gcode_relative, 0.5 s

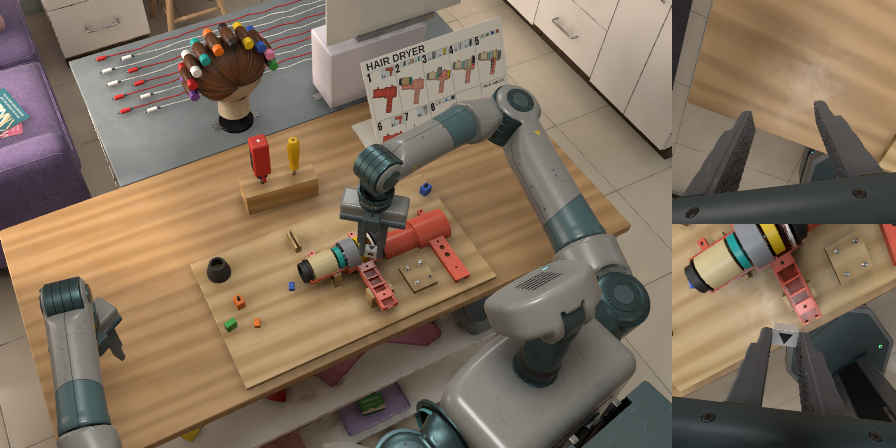R 492 -37 241, 0 0 -100, -75 -66 -1, 25. L 617 526 181, 0 0 -100, 35 -94 0, 63. Base. Camera -149 546 1502, 47 -36 -80, -61 -80 0

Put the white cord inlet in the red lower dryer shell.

T1 G91 G1 X-26.5 Y-13.5 Z-70.5 A-0.2 B0.1 C20.5 S18.5
